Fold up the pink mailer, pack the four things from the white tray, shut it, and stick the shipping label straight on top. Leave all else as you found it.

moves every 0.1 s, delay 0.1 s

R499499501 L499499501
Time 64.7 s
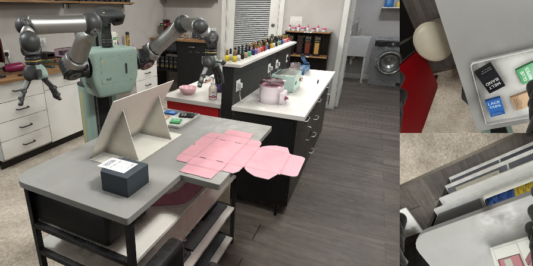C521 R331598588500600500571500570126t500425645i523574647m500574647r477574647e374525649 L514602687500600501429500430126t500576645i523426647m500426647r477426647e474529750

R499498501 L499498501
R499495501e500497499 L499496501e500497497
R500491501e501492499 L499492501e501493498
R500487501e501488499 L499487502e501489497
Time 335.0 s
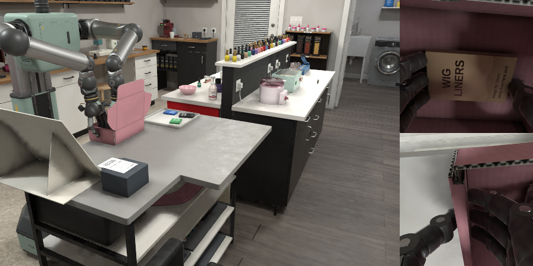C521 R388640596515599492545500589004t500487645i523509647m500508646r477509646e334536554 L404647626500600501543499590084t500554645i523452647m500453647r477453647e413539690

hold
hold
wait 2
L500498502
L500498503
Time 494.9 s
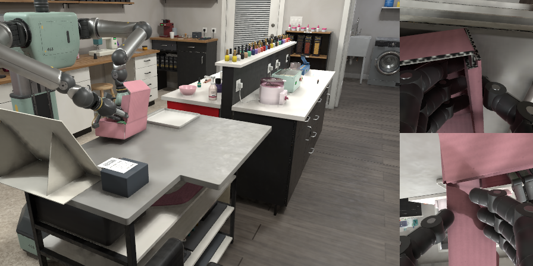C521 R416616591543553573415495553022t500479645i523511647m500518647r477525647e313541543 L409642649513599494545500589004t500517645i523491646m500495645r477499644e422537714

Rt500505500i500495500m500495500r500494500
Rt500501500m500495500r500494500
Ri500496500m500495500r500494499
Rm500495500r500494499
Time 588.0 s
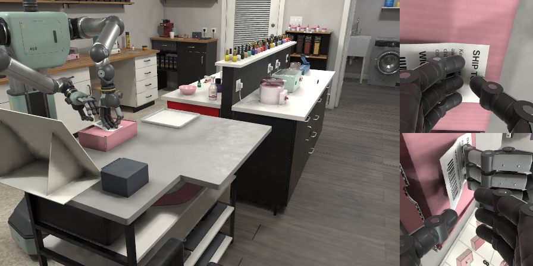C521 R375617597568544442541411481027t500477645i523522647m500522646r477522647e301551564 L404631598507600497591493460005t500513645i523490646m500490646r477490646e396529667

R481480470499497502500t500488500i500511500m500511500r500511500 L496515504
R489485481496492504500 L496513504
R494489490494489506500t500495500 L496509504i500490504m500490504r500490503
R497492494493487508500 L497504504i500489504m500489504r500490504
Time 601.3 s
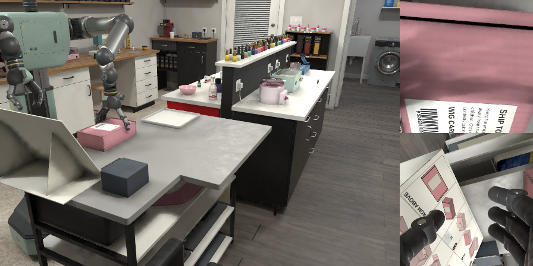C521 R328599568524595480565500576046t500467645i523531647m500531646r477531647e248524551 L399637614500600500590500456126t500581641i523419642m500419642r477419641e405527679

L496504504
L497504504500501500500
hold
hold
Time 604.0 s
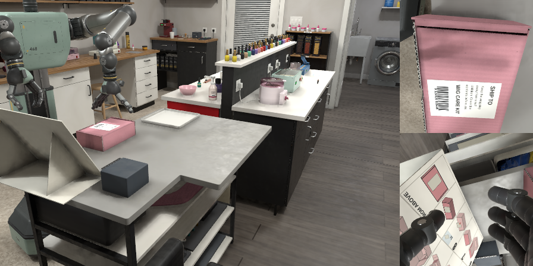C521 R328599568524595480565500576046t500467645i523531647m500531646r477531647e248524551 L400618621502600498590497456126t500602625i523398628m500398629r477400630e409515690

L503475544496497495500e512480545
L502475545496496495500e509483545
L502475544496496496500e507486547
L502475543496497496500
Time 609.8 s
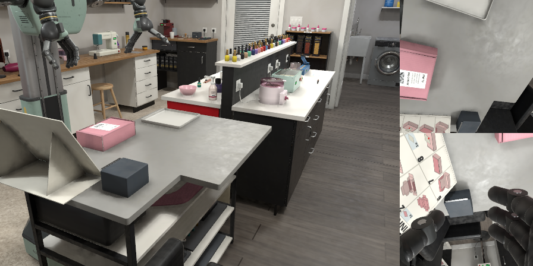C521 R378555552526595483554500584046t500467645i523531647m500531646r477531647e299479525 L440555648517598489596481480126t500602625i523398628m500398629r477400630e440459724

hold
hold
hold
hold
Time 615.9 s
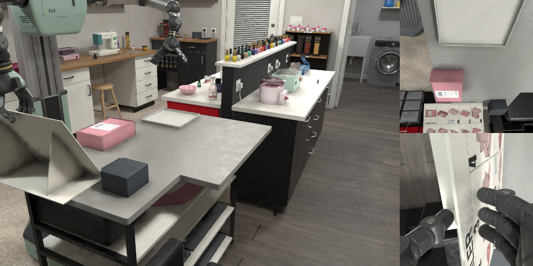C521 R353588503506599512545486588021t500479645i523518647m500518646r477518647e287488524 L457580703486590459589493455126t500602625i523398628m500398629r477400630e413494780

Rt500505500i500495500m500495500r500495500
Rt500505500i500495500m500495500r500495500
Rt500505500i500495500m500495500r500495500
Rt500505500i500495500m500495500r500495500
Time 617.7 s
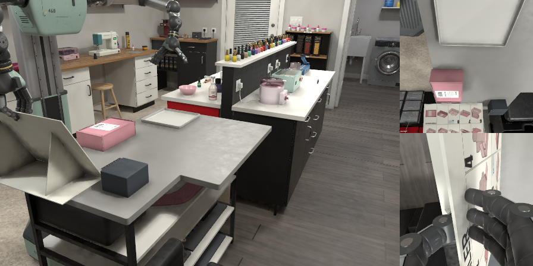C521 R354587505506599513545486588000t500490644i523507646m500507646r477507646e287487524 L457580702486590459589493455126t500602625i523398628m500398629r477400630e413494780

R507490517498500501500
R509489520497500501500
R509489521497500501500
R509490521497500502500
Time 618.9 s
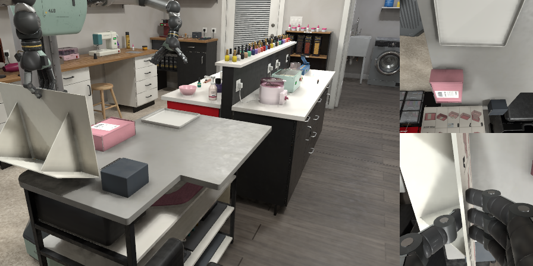C521 R364574526501600502544498590000t500492643i523507646m500507646r477507646e293481524 L457580703486590459589493455126t500602625i523398628m500398629r477400630e413494780

R504473505499496501500e509479503
R505472505499494501500e509476504
R505471505499493500500e507479504
R503477504499495500500e506487503
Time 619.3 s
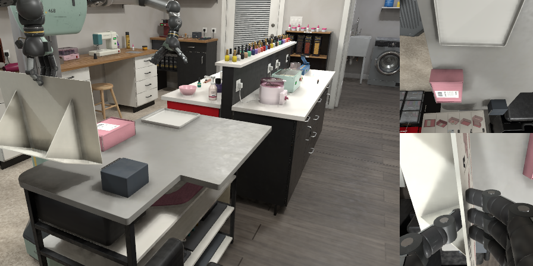C521 R367562528500600500537499593000t500492643i523507646m500507646r477507646e296472526 L457580703486590459589493455126t500602625i523398628m500398629r477400630e413494780

R500489502
hold
R499499500t500517491m500489495r500488495
hold
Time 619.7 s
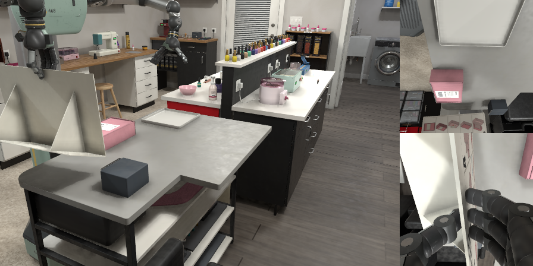C521 R367560528500600500536500593000t500492643i523507646m500507646r477507646e296471526 L457580703486590459589493455126t500602625i523398628m500398629r477400630e413494780

R502498502499496500500
R508497505499490500500
R512496508500487500500
R514496509500486500500
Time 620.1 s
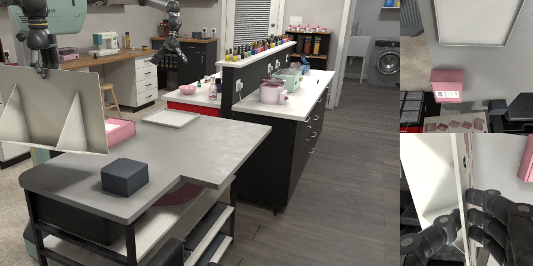C521 R370559530500600500524500597000t500492643i523507646m500507646r477507646e300470526 L457580703486590459589493455126t500602625i523398628m500398629r477400630e413494780

R514496509500485500500
R513496508500485500500
R513496509500485500500
R515497511500485500500
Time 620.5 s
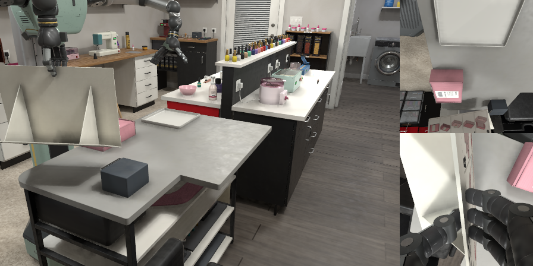C521 R377558534500600500501500600000t500492643i523507646m500507646r477507646e306468527 L457580703486590459589493455126t500602625i523398628m500398629r477400630e413494780

R517498513500486500500e523492506
R518499514500486500500
R517499514499485499500
R517498513500485499500
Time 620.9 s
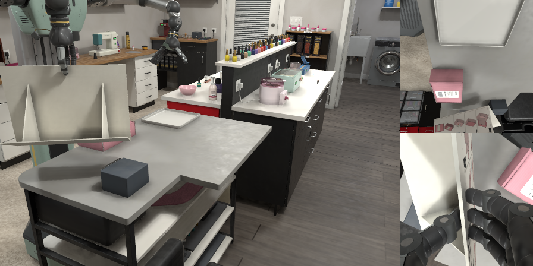C521 R386558540500600500477500597000t500492644i523507646m500507646r477507646e315466530 L457580703486590459589493455126t500602625i523398628m500398629r477400630e413494780

R516498512500486500500
R517499513500486500500
R517499514500485500500
R517498513500485499500
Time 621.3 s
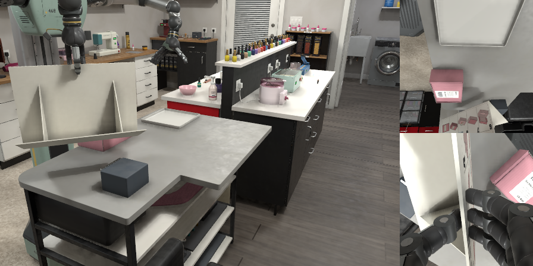C521 R394558546500600500456500590000t500492644i523507646m500507646r477507646e324464533 L457580703486590459589493455126t500602625i523398628m500398629r477400630e413494780

R518498516500485499500
R519499520500486499500e526495513
R519499524500486500500
R519498526500485500500
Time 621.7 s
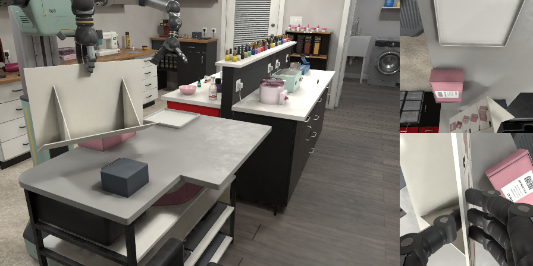C521 R403558555500600500438500578000t500492644i523507646m500507646r477507646e334463537 L457580703486590459589493455126t500602625i523398628m500398629r477400630e413494780

R520498527500485499500
R519499526500486499500
R519499525500486500500
R519498526500486500500
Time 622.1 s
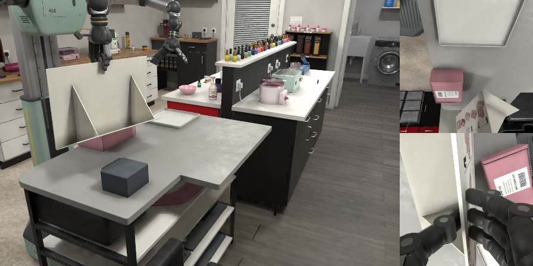C521 R413558566499600500422499562000t500491644i523507646m500507646r477507646e345462544 L457580703486590459589493455126t500602625i523398628m500398629r477400630e413494780

R517499526500488499500
R514501525500490499500e520498518
R511502522500493499500
R510501521500494499500
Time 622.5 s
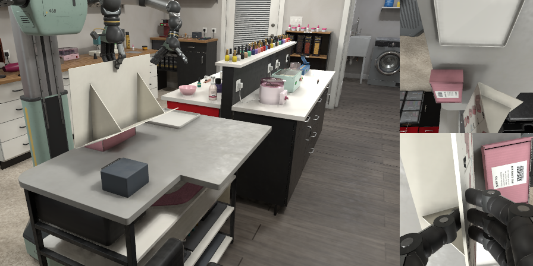C521 R420559577500600500414500551000t500491644i523507646m500507646r477507646e353461551 L457580703486590459589493455126t500602625i523398628m500398629r477400630e413494780

R511502522500494499500
R510503520500495500500
R508505518500496500500
R505507513
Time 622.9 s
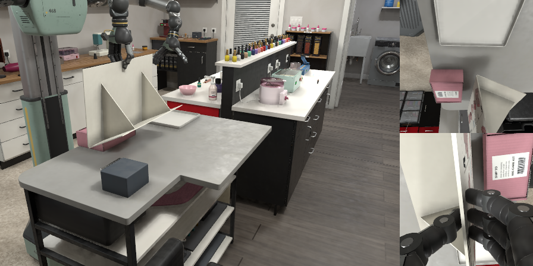C521 R425561585500600500411500545000t500491644i523507646m500507646r477507646e359463557 L457580703486590459589493455126t500602625i523398628m500398629r477400630e413494780

R503509510
R502510508
R502507506
R500502504
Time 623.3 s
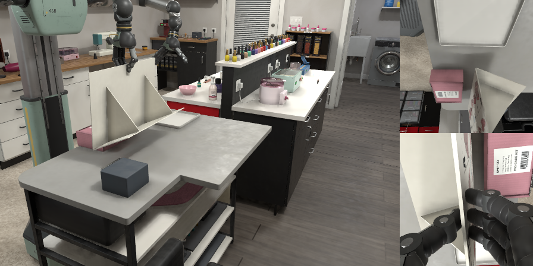C521 R426565588500600500411500545000t500491644i523507646m500507646r477507646e363466559 L457580703486590459589493455126t500602625i523398628m500398629r477400630e413494780

hold
R498498500
hold
hold
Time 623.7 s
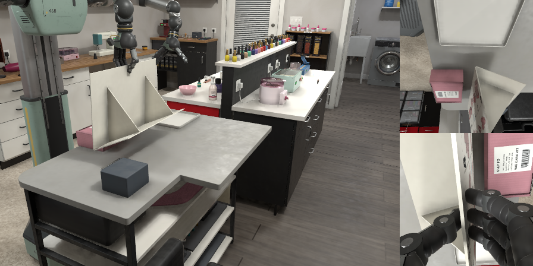C521 R426565589500600500411500545000t500491644i523507646m500507646r477507646e363466560 L457580703486590459589493455126t500602625i523398628m500398629r477400630e413494780

hold
R497499499
hold
R498498499
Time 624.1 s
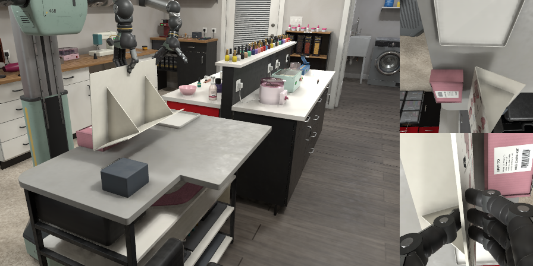C521 R426565588500600500411500545000t500491644i523507646m500507646r477507646e363466559 L457580703486590459589493455126t500602625i523398628m500398629r477400630e413494780

hold
Rt500516492i500488495r500488494
R497500500
R494505502
R490511505
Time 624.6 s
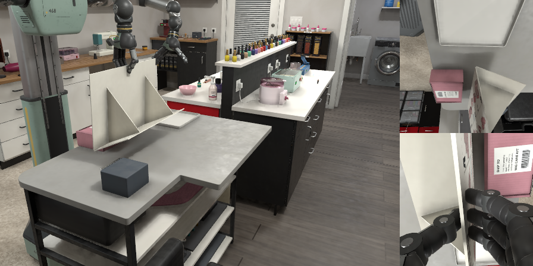C521 R425567589500600500411500545000t500491644i523507646m500507646r477506646e363467559 L457580703486590459589493455126t500602625i523398628m500398629r477400630e413494780

R488514506
R487514506
R489513505
R491513504
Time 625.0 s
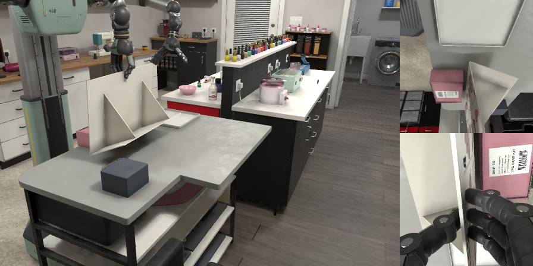C521 R421573591500600500411500545000t500491644i523507647m500507646r477506646e362470557 L457580703486590459589493455126t500602625i523398628m500398629r477400630e413494780

R494511503
R496510502
R499509501
R502506498
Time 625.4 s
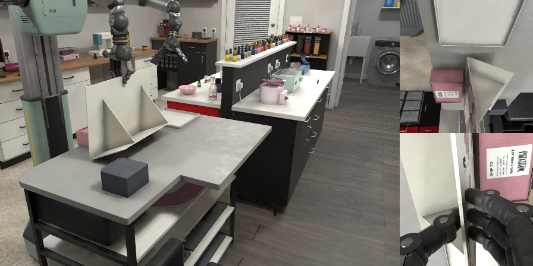C521 R420579592500600500411500545000t500491644i523507647m500507646r477506646e363474557 L457580703486590459589493455126t500602625i523398628m500398629r477400630e413494780

R508504495
R514502492e508501510
R517502491
R518503490500500500500
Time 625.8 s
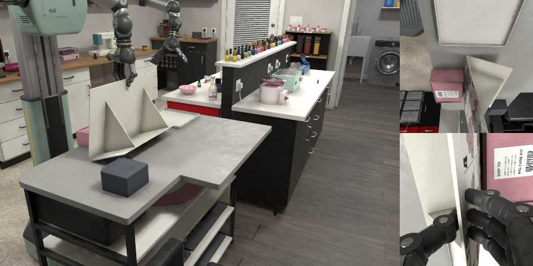C521 R427580589500600500411499545000t500491644i523506646m500506646r477506646e366474560 L457580703486590459589493455126t500602625i523398628m500398629r477400630e413494780

R519504490501500501500
R520505489501500501500
R520506489501500502500
R520507489501500502500
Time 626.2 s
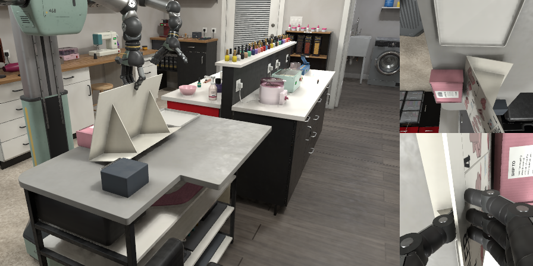C521 R435583585496600502411496545000t500490645i523506646m500506646r477506646e371479567 L457580703486590459589493455126t500602625i523398628m500398629r477400630e413494780

R517506490t500519490i500489495r500489495
R515506492500500500500
R513505493500499500500
R512505493500499500500
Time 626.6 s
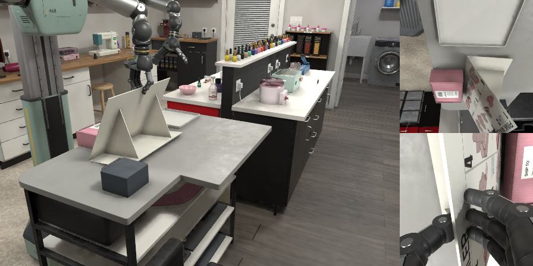C521 R443586581494600503411493544000t500489645i523506646m500506646r477506646e376484575 L457580703486590459589493455126t500602625i523398628m500398629r477400630e413494780

R510505494
R507504495e506518515
R503502497m500491496r500490495e505514511 Le503499498
Re501506505
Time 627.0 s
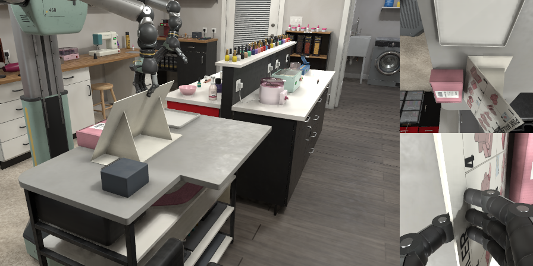C521 R446588579493600503411492544000t500489645i523506646m500506646r477506646e379490581 L457580703486590459589493455126t500602625i523398628m500398629r477400630e413494780

Le502502499
Re500501501
Le502502499
Re500500502
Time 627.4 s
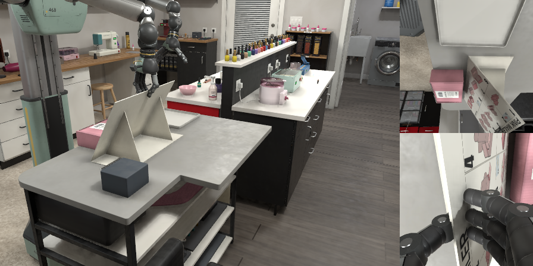C521 R446588579494600503411493544000t500489645i523506646m500506645r477506645e379490581 L457580703486590459589493455126t500602625i523398628m500398629r477400630e413493780

Le502503499
hold
hold
R497500500500500500500t500516492i500493497m500494498r500493497
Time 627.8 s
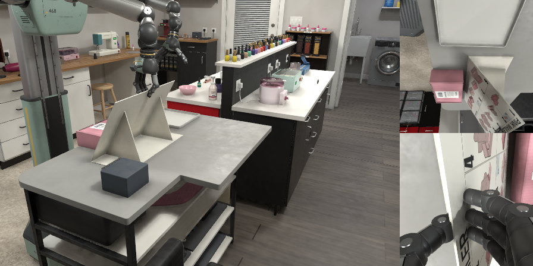C521 R446588579493600503411493544000t500489645i523506646m500506645r477506645e379490581 L457580703487590459589493455126t500602625i523398628m500398629r477400630e413494780

R498501500t500505498i500497499m500498499r500498499
R498501500500500499500t500499500i500501500m500501500r500501500
hold
Rt500500499i500501500m500501500r500501500
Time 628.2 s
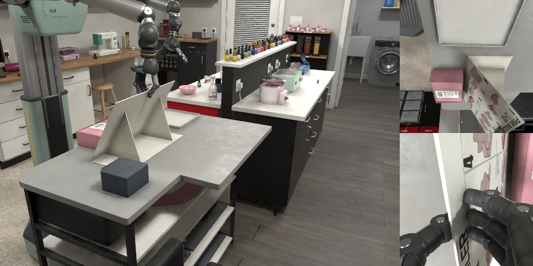C521 R446588579493600503411493545003t500486645i523507646m500507645r477507645e379491581 L457580703486590459589493455126t500602625i523398628m500398629r477400630e413494780

Rt500500499i500501500m500501500r500501500
Rt500498499i500503500m500503500r500503500
R497499500t500494499i500510500m500509500r500509500
Rt500489500i500514500m500513501r500512501
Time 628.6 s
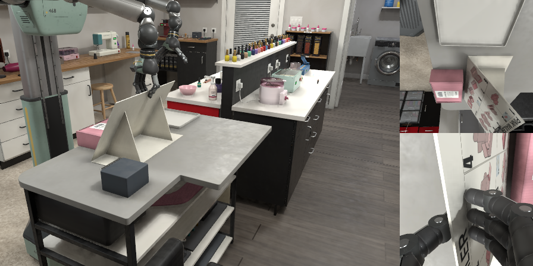C521 R446588579494600503411493544008t500485645i523510646m500510645r477510645e379491581 L457580703486590459589493455126t500602625i523398628m500398629r477400630e413494780

Rt500488500i500514500m500514501r500514501
Rt500488500i500513500m500513501r500513501
Rt500489500i500512500m500512500r500513500
Rt500488500i500512500m500512500r500512500
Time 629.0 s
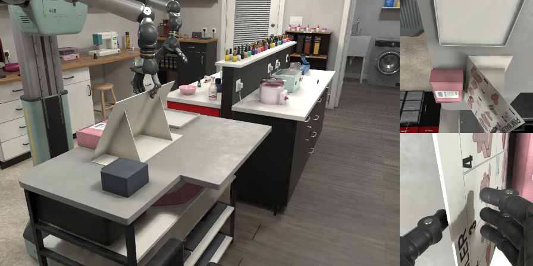C521 R446588579494600503411493544036t500472645i523526646m500525646r477525647e379491581 L457580703486590459589493455126t500602625i523398628m500398629r477400630e413494780

Rt500488500i500512500m500512500r500512500
Rt500487500i500512500m500512500r500512500
Rt500488500i500511500m500512500r500512500
Rt500492500
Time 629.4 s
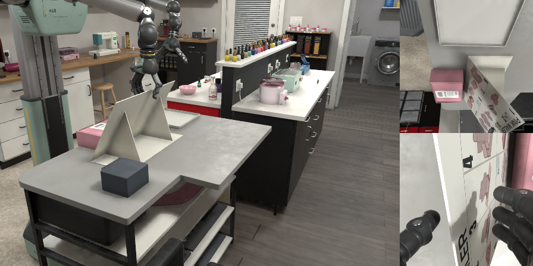C521 R446588579494600503411493544066t500457645i523541646m500541646r477541647e379491581 L457580703486590459589493455126t500602625i523398628m500398629r477400630e413494780

hold
hold
hold
R498498500
R499490499
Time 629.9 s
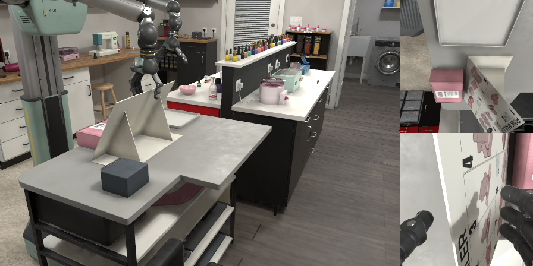C521 R446588579494600503411493544072t500455645i523543646m500544646r477544646e379491581 L457580703486590459589493455126t500602625i523398628m500398629r477400630e413494780

R499481499e501489504
R495474501e498480497
R488472503
R478474504
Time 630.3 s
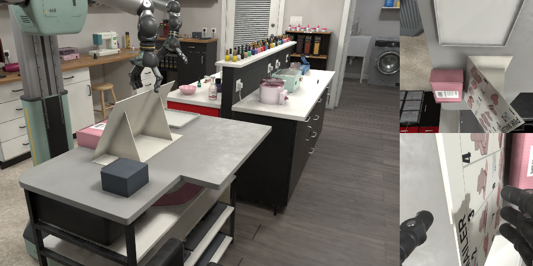C521 R445578580494600503411493544072t500455645i523543646m500544646r477544646e377482577 L457580703486590459589493455126t500602625i523398628m500398629r477400630e413494780

R468480505500501499500
R459486505499501498500
R453491504499501498500
R451495504499501498500
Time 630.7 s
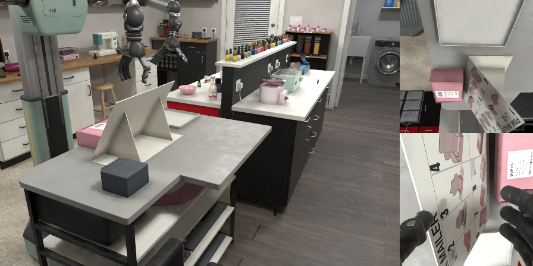C521 R427572582497600501411497546072t500455645i523543646m500544646r477544646e365474559 L457580703486590459589493455126t500602625i523398628m500398629r477400630e413494780

R451495504500500498500
R451496505500500498500e471492473
R451496504499501498500
R450496504499501498500
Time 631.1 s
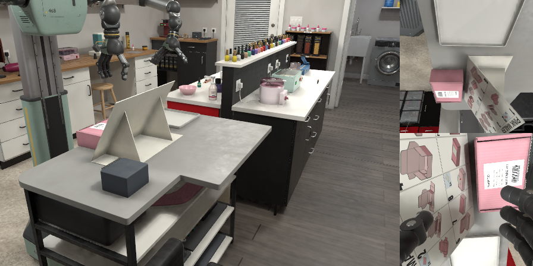C521 R409571584501600500412501547072t500455645i523543646m500544646r477544646e351470546 L457580703486590459589493455126t500602625i523398628m500398629r477400630e413494780

R451495504
R451495503499500499500
R451496503499501498500
R452496504499501498500
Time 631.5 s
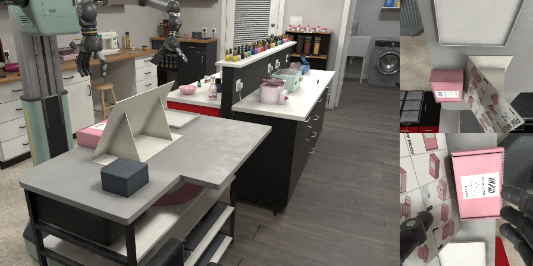C521 R388569585504600498412505547072t500455645i523543646m500544646r477544646e339469538 L457580703486590459589493455126t500602625i523398628m500398629r477400630e413494780

R455496503499501498500e476495489
R471497502
hold
hold
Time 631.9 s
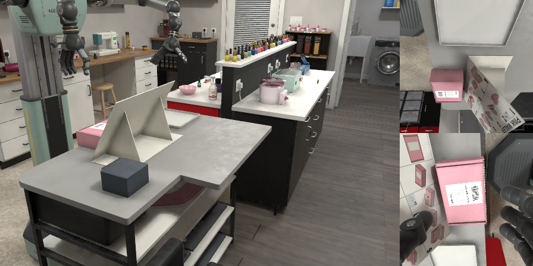C521 R376568586507600497413507548072t500455645i523544646m500544646r477544646e332468534 L457580703487590459589493455126t500602625i523398628m500398629r477400630e413494780

hold
hold
hold
hold
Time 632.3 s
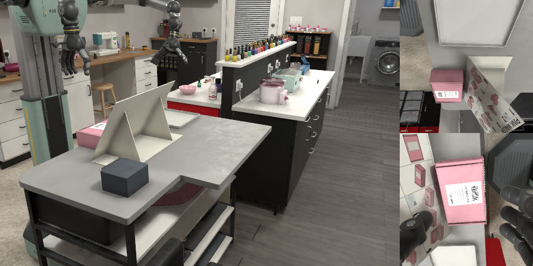C521 R376568586506600497413507548072t500455645i523544646m500544646r477544646e332468535 L457580703486590459589493455126t500602625i523398628m500398629r477400630e413494780

hold
hold
hold
hold
